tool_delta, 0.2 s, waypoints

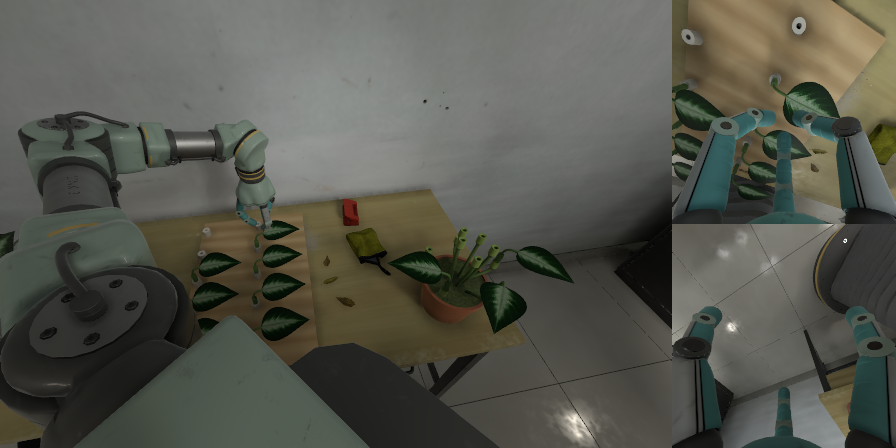R 477 498 -182, 0 100 0, -65 0 76, 142, tips 0 -82 147, 71 41 147, -71 41 147. L -204 552 537, -6 100 -1, 41 4 91, 23, tips 0 20 146, 17 -10 145, -16 -9 145. Base. Head 40 46. Camera 699, 0 72 69, 100 0 0

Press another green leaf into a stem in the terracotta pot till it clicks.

R500500500 L529495522500501492505t500502501i503498501m497498501 B500500500
